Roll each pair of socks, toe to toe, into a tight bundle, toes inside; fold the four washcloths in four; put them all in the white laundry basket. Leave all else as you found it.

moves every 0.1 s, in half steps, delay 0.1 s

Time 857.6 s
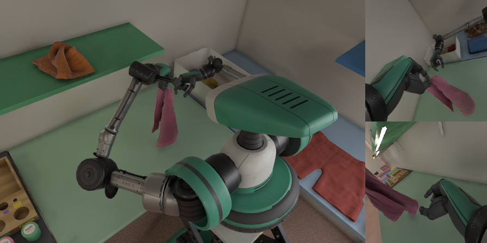C546 R517707492465550421408500540015t515525624i515568625m506544575r490540566l478539560e626693475 L497665451509596525468527409000t517460623i517443624m506455563r490457556l478458551e452680362

hold
hold
hold
hold
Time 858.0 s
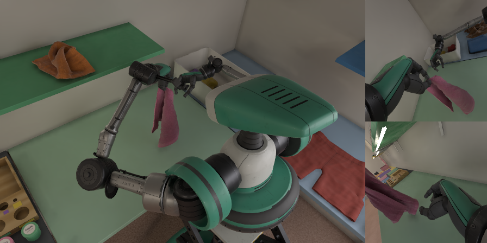C546 R517707492465550421408500540015t515525624i515568625m506544575r490540566l478539560e626693475 L497665451509596525468527409000t517460623i517443624m506455563r490457556l478458551e452680362

hold
hold
hold
hold
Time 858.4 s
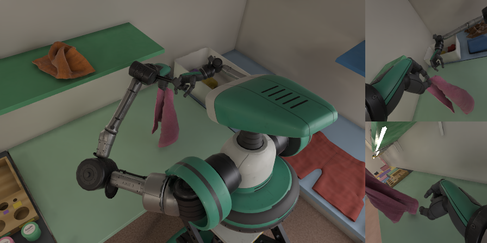C546 R517707492465550421408500540015t515525624i515568625m506544575r490540566l478539560e626693475 L497665451509596525468527409000t517460623i517443624m506455563r490457556l478458551e452680362

hold
hold
hold
hold
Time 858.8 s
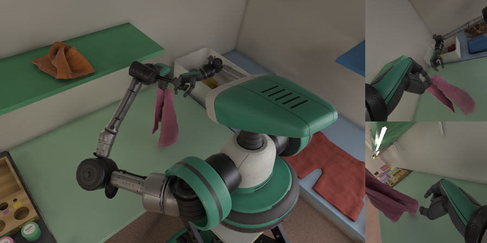C546 R517707492465550421408500540015t515525624i515568625m506544575r490540566l478539560e626693475 L497665451509596525468527409000t517460623i517443624m506455563r490457556l478458551e452680362

hold
hold
hold
hold
